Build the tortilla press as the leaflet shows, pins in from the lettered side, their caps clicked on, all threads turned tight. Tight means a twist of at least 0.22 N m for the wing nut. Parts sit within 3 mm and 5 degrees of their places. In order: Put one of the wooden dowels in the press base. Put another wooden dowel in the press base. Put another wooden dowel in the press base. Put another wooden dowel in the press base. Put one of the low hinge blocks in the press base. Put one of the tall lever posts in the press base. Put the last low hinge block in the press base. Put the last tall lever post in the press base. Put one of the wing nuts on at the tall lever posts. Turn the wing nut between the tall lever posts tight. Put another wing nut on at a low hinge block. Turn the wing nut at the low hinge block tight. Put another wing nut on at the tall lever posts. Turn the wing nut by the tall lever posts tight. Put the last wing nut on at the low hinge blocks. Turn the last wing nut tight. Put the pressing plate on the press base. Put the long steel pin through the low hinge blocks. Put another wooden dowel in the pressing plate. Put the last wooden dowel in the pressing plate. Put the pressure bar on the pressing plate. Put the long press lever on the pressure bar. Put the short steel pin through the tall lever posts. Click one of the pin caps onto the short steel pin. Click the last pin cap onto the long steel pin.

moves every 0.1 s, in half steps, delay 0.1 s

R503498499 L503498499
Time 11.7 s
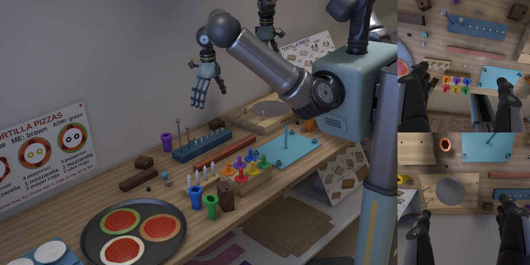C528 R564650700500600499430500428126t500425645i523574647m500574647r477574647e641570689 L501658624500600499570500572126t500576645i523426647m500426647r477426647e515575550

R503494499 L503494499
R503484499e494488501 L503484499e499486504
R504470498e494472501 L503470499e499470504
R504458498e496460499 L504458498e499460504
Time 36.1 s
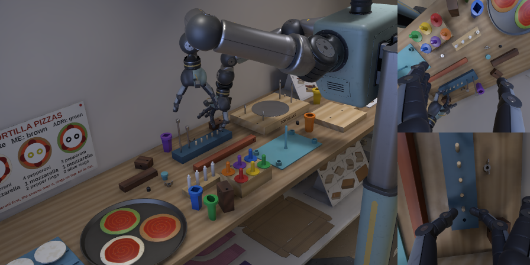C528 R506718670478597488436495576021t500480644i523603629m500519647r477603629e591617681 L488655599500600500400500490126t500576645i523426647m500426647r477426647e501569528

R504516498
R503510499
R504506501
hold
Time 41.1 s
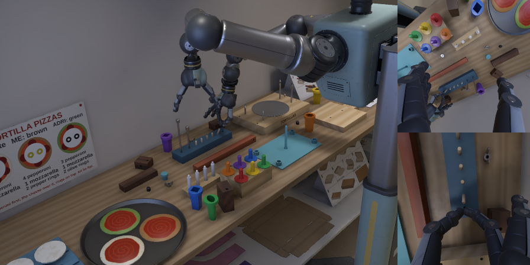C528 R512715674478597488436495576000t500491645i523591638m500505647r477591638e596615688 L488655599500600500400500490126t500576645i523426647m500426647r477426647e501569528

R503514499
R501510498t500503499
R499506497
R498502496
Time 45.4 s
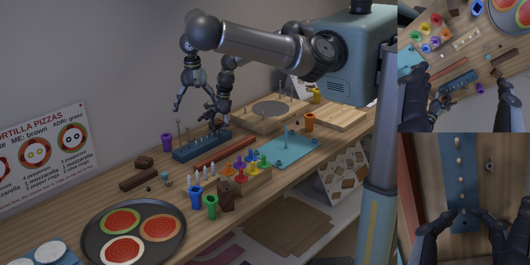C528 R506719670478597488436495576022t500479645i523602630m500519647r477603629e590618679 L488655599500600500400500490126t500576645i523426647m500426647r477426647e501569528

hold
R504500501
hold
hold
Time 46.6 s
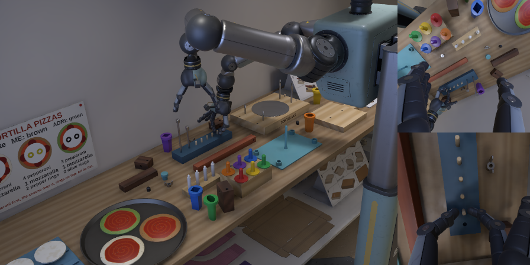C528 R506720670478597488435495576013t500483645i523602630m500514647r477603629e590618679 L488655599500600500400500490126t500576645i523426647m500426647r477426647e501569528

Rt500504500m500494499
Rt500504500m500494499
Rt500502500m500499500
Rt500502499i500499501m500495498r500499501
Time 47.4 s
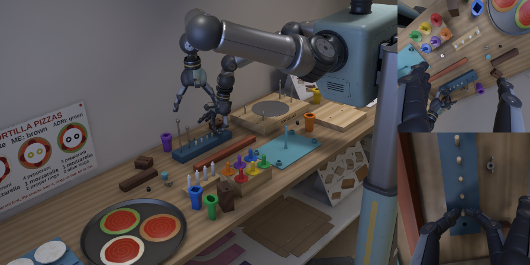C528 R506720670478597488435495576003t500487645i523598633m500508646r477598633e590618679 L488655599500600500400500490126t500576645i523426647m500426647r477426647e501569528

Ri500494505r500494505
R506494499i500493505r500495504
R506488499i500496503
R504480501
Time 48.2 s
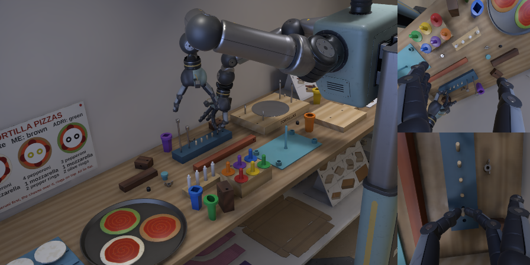C528 R506715670478597489435494576003t500487645i523590639m500508646r477589640e591615682 L488655599500600500400500490126t500576645i523426647m500426647r477426647e501569528

R503494499
hold
hold
hold
R515476506
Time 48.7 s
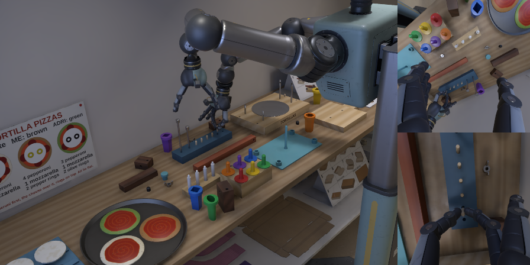C528 R506714670478597488435495576003t500487645i523590639m500508646r477589640e591615681 L488655599500600500400500490126t500576645i523426647m500426647r477426647e501569528

R529456517
R553450536
R575454550e561466575
R584458557498500499500i500499500m500490496r500500499e572468573
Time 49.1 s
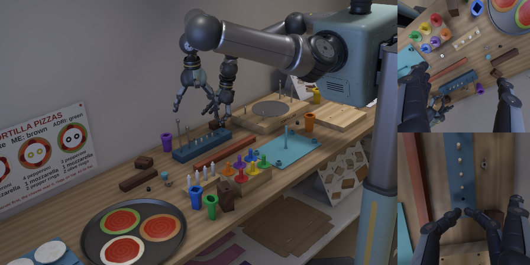C528 R513706675478597489435494576003t500487645i523590639m500508646r477589640e601608695 L488655599501600500400501490126t500576645i523426647m500426647r477426647e501569528

R588460559e573472566
R586464558i500499500e576478559
R586464558i500495503r500502499e578476553
R586468558498500499500i500494504e580478547
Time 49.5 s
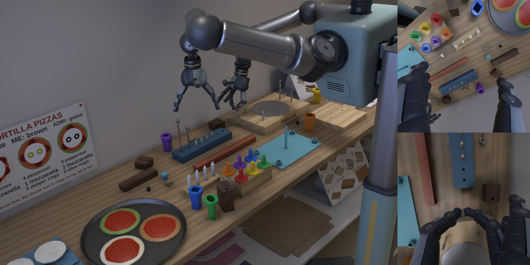C528 R532698688478597488435494576003t500487645i523588640m500508647r477585642e620602709 L488655599500600500400500490126t500576645i523426647m500426647r477426647e501569528

R585468560e581480540
R588470559e583482534
R588468559i500501499e581482526
R588472559e584482523
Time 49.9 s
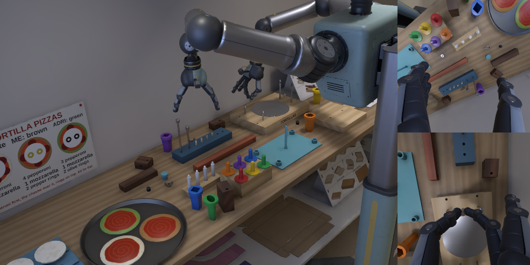C528 R550691702478597488435495576003t500487645i523583644m500508647r477588641e639598717 L488655599500600500400500490126t500576645i523426647m500426647r477426647e501570528

R588474559498498499500e583482517
R588472559i500498501m500491496
R588476559
R588478559
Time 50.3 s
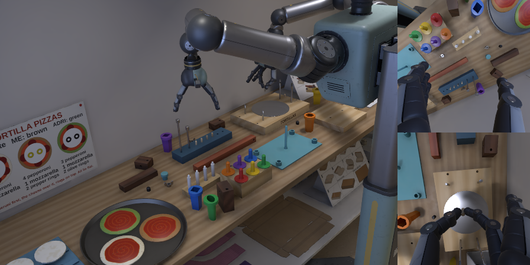C528 R571685717478597487435495575003t500487645i523583643m500508647r477588641e658595720 L488655599500600500400500490126t500576645i523426647m500426647r477426647e501570528

R588482562
R588486562498500499500e567494497
R588492559e559494494
R588504559e556498492
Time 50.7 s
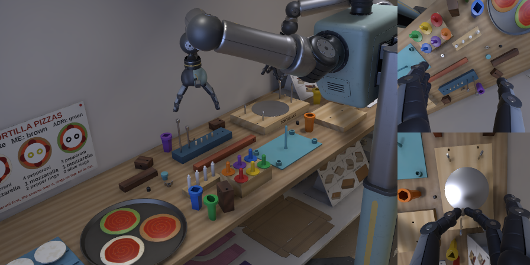C528 R587682729479597487435496575003t500487645i523582644m500508647r477588641e675593719 L488654599500600500400500490126t500576645i523426647m500426647r477426647e501569528

R586520558
R570544550
R556570538
R535592524
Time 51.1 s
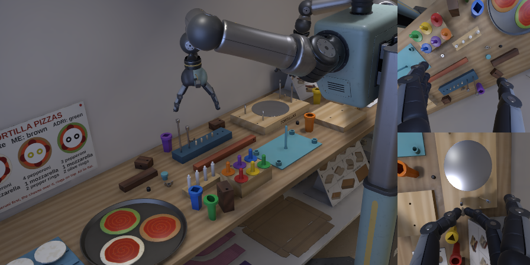C528 R604689741479597487434496575003t500487645i523582644m500508647r477588641e683597718 L488655599500600500400500490126t500576645i523426647m500426647r477426647e501569528

R517598511
R506580502
R501556498e481520504
R501530496e485510504
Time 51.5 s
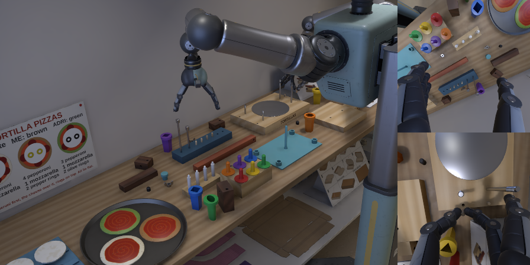C528 R608708743479597487434496575003t500487645i523582644m500508647r477588641e680604718 L488655600500600500400500490126t500576645i523426647m500426647r477426647e501569528

R502514497e491506503
Re492502504
hold
hold
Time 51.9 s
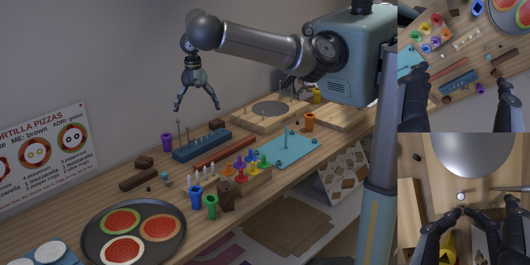C528 R608711743479597487434496575003t500487645i523582644m500508647r477588641e680604718 L488654599500600500400500490126t500576645i523426647m500426647r477426647e501569528

R501500498
hold
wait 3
R499498497
R498498496
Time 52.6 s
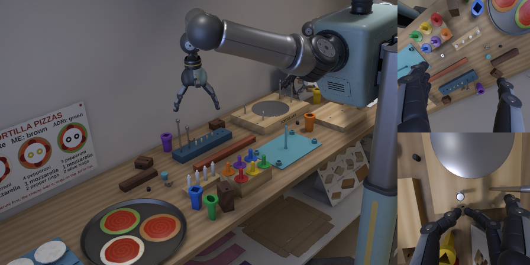C528 R608711743479597487435496575003t500487645i523582644m500508647r477588641e680604718 L488655599500600500400500490126t500576645i523426647m500426647r477426647e501569528

hold
hold
hold
R499504497
R498510496
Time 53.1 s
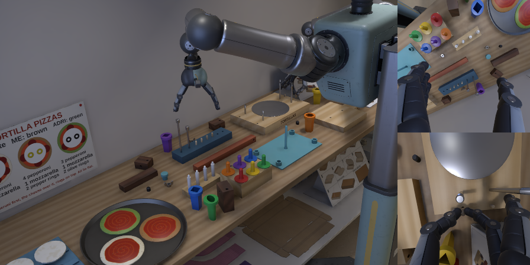C528 R607711743479597487435496575003t500487645i523582644m500508647r477588641e679605719 L488655599500600500400500490126t500576645i523426647m500426647r477426647e501569528

R498510496
R499506497
R501502498
R501500498
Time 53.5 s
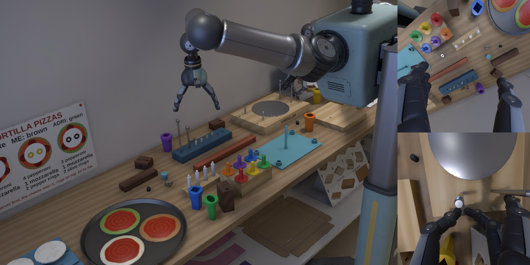C528 R607713743479597487435496576003t500487645i523582644m500508647r477588641e678605719 L488655600500600500400500490126t500576645i523426647m500426647r477426647e501569528

hold
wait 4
R504500498
hold
R503502499
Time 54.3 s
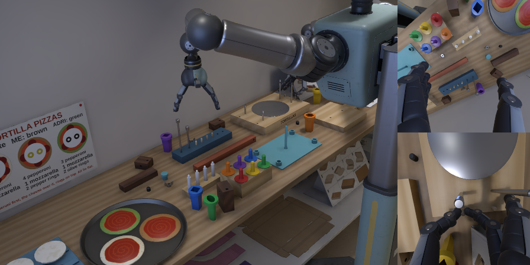C528 R607714743479597487435496576003t500487645i523582644m500508647r477588641e679606719 L488655599500600500400500490126t500576645i523426647m500426647r477426647e501569528

R503502499
R503502499
R503502499
R501504498
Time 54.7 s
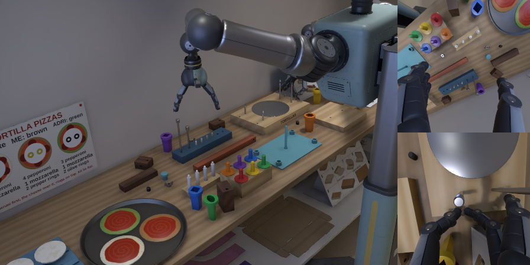C528 R607715743479597487435496575003t500487645i523582644m500508647r477588641e678606719 L488655600500600500400500490126t500576645i523426647m500426647r477426647e501569528

R501504498
hold
R502502497
hold
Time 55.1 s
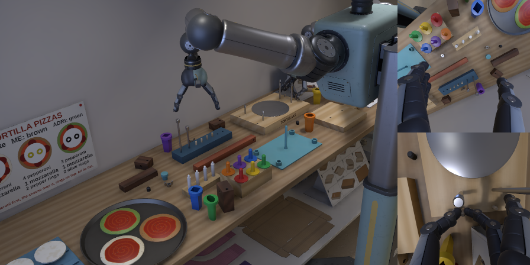C528 R607715743479597487435496575002t500487645i523582644m500507646r477588641e678606719 L488655599500600500400500490126t500576645i523426647m500426647r477426647e501569528

hold
R501506498
R501508498
R501508498r500501499
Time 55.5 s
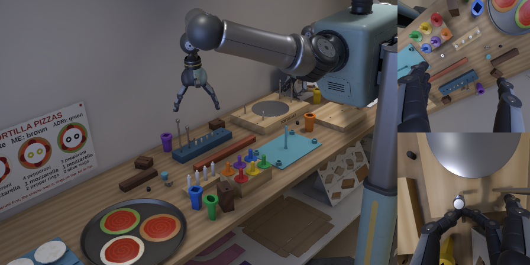C528 R607716743479597487434496575000t500489644i523582644m500504645r477588641e678607719 L488655599500600500400500490126t500576645i523426647m500426647r477426647e501569528

R501506498500500500500m500494498
Rt500501501i500521485m500501502r500514488
Rt500503501
Rm500500501
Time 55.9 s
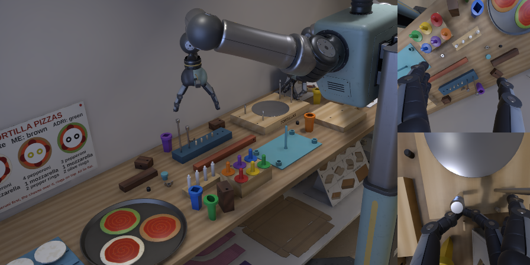C528 R607717743479597487434496575000t500489645i523596635m500505647r477594637e677607719 L488655599500600500400500490126t500576645i523426647m500426647r477426647e501569528

Rt500505500
Rt500501499m500497499r500504496
Rt500498499m500500499r500504497
Rt500494499m500506499
Rt500493500m500510500
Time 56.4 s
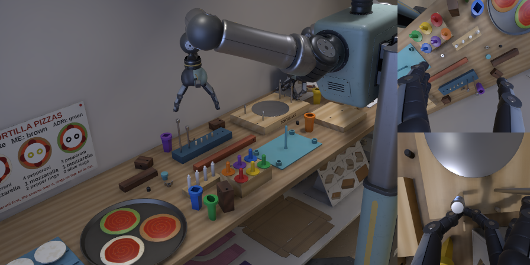C528 R607717743479597487435496575000t500489645i523602629m500507646r477598633e677607719 L488655600500600500400500490126t500576645i523426647m500426647r477426647e501569528

Rt500494500r500504496
hold
Rr500504497
Rr500502498
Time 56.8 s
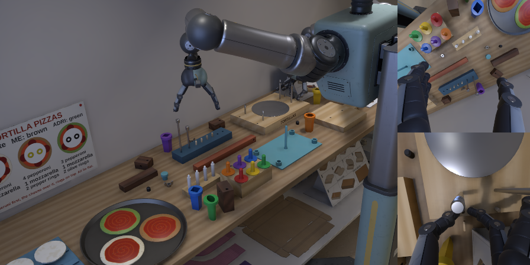C528 R607717743479597487435496575014t500483645i523602629m500515647r477599632e677607719 L488655599500600500400500490126t500576645i523426647m500426647r477426647e501569528

Rt500499500r500504497
hold
Rr500501499
hold
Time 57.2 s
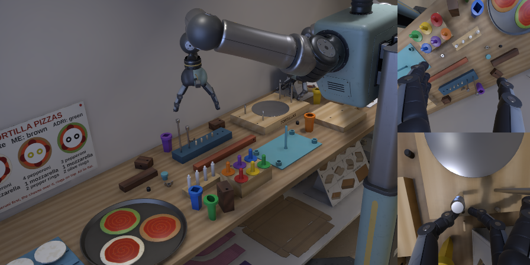C528 R607717743479597487435496575015t500482645i523602629m500515647r477602630e677607719 L488655599500600500400500490126t500576645i523426647m500426647r477426647e501569528

Rr500501499
R501496498
R501480498
R501460498
R501442498
